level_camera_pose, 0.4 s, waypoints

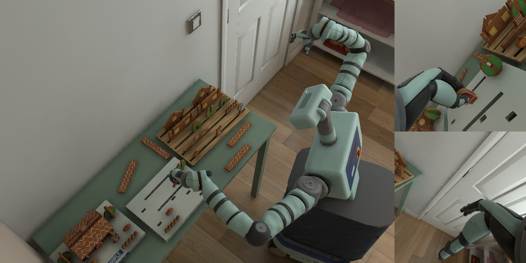R 421 1352 1360, 0 100 0, -59 0 80, 81, tips 13 -10 103, 18 89 104, 3 90 105. L -146 1524 765, -21 98 4, 75 18 -63, 4, tips 13 -31 105, 17 -48 105, 4 -47 105. Base. Camera 1647, -3 83 55, 100 4 0
R605838590500600500441500580081t500500500i500500500m500500500 L464881441479598504575518437004t500500500i500500500m500500500 B500500500

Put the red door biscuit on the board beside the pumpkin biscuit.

L459892432477597504575521437000t501491497i500504498m500503499
